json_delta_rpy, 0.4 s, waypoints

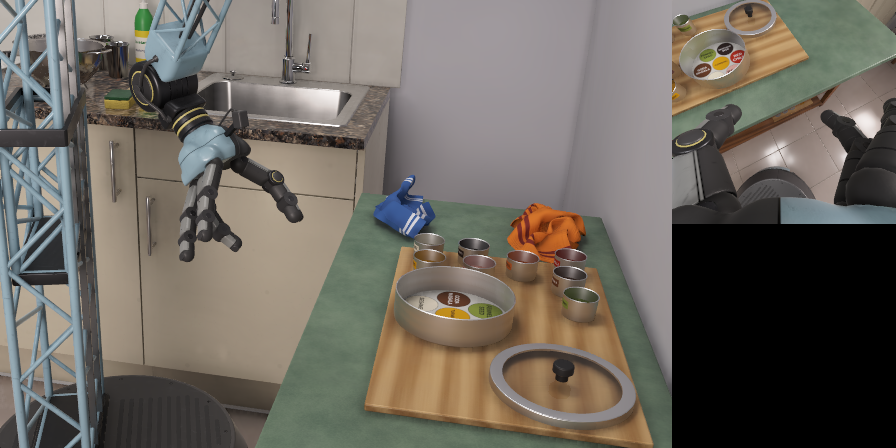R 273 -404 176, 51 -54 -67, -75 -66 -5, 110, tips 0 -71 176, 30 124 157, 0 62 178, -30 124 157. Camera 148 -1553 642, 19 91 -37, 98 -19 5

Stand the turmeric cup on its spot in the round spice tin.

{"arm": {"position": {"x": 95.8, "y": 39.0, "z": -21.9}, "rotation": {"roll": 3.4, "pitch": 4.6, "yaw": -3.1}, "grip": 0.55, "thumb": {"thumb_x": 0.0, "thumb_y": 13.4, "thumb_z": -0.3}, "index": {"index_x": 0.0, "index_y": 0.9, "index_z": -0.8}, "middle": {"middle_x": 0.0, "middle_y": -14.2, "middle_z": 0.0}, "ring": {"ring_x": 0.0, "ring_y": 0.9, "ring_z": -0.8}}}
